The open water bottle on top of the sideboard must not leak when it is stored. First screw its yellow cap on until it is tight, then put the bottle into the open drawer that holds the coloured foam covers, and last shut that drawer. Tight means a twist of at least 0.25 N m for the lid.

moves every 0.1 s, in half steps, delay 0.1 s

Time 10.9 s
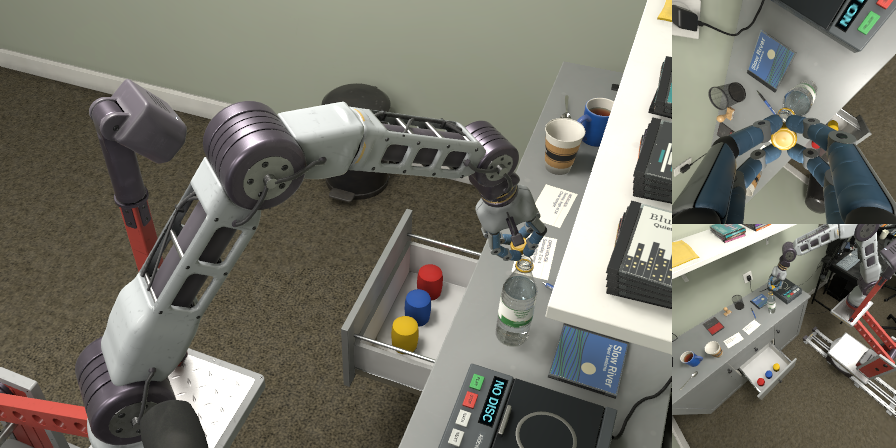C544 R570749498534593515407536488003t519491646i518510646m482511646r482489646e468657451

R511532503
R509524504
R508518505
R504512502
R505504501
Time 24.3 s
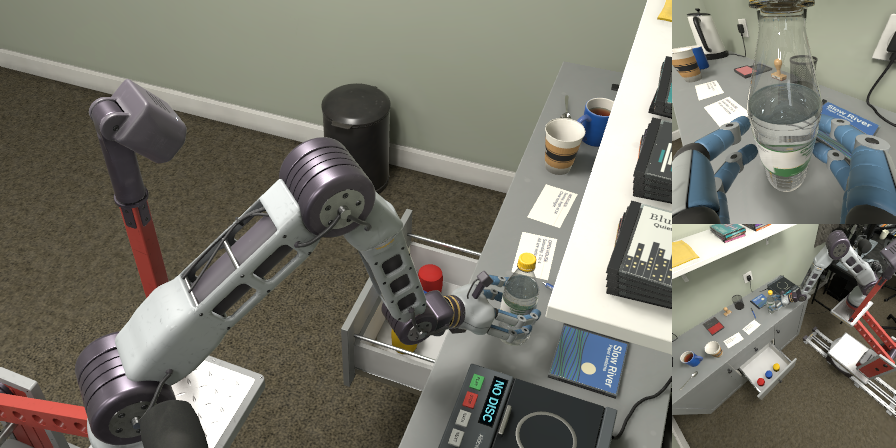C544 R574791500584538538541500409068t518456647i518540646m482540646r482461646e490680461

Rt500505500i500495500m500499500r500505500
Rt500505500i500500501r500505500
Rt500505500i500501500m500501500r500500501
Rt500505500r500499500
Rt500505500
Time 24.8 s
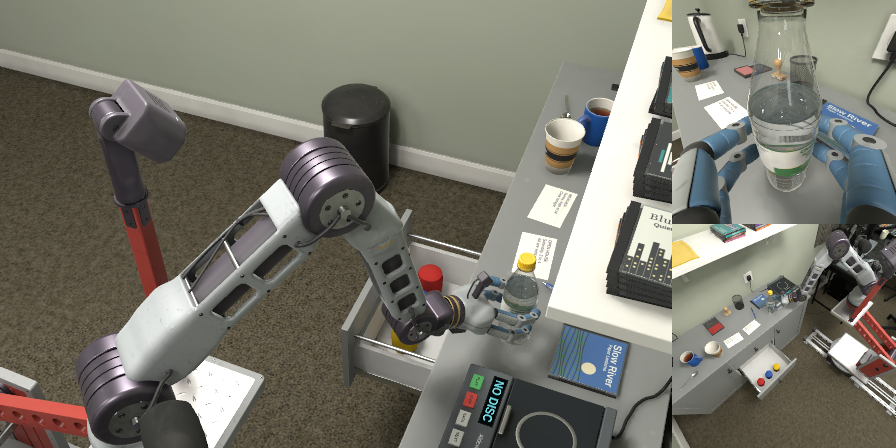C544 R574791500584538538541500409060t518463647i518539647m482540646r482464647e490680461

Rt500503499i500494499m500494499r500505499
Rt500509498i500484498m500484498r500515497
Rt500515497i500476496m500476496r500523495
Rt500517496i500475495m500475495r500524494
hold
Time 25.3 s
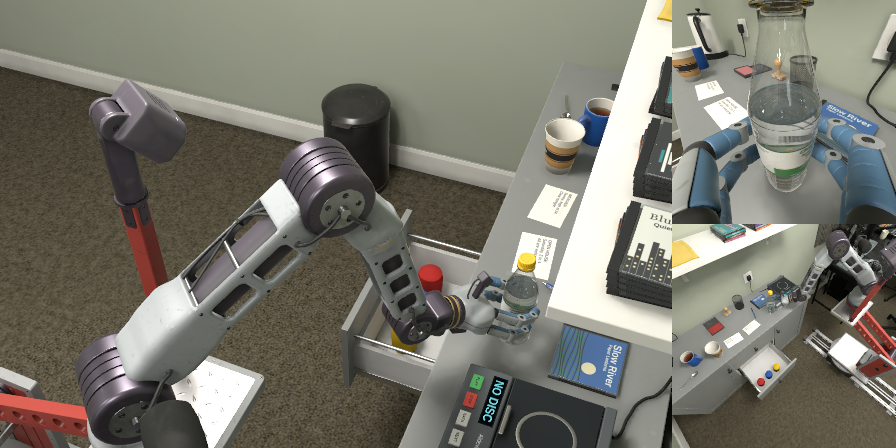C544 R574791500584538538541500409054t518466646i518536646m482537646r482466646e490680461

hold
R497492502
R493482504
R491464505
R489454504
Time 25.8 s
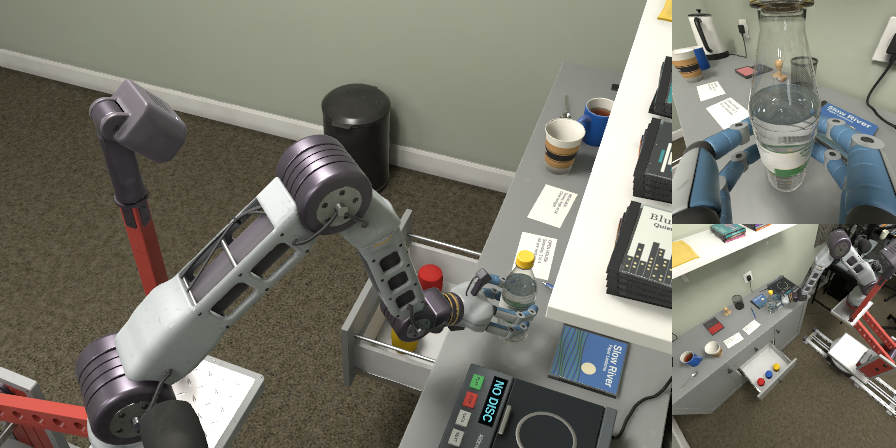C544 R573789500584538538541500409053t518467646i518536646m482537646r482467646e489679461

R487452505
R487456505
R492472502
hold
hold
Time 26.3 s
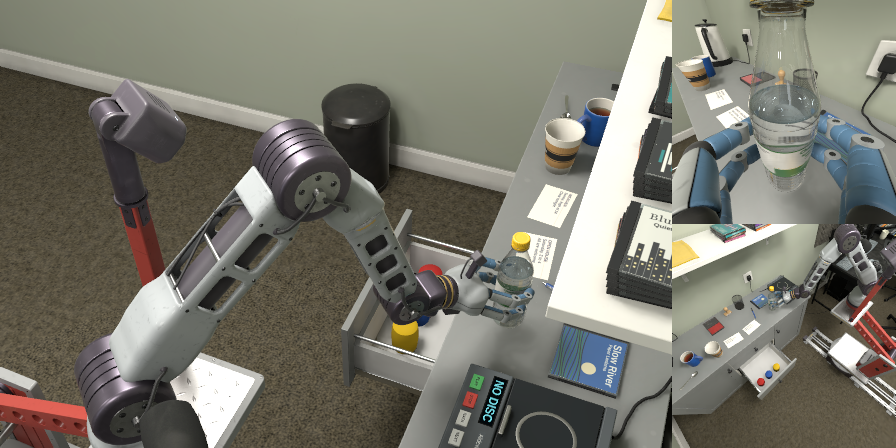C544 R571780501584538538541500409053t518467646i518536646m482537646r482467646e482671459

hold
B500500501
B500500509
B500500523
B500500540
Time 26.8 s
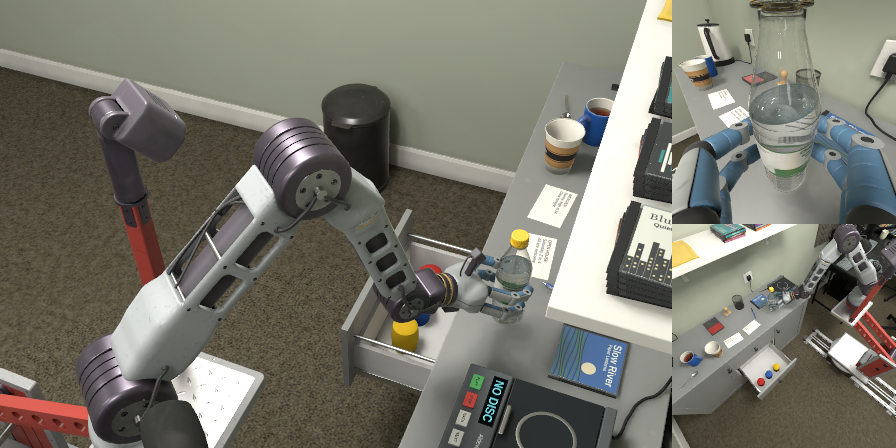C544 R570780505584538540543500410053t518467646i518536646m482537646r482467646e482671460

B500500554
B500500564
B500500569
B500500568
B500500563
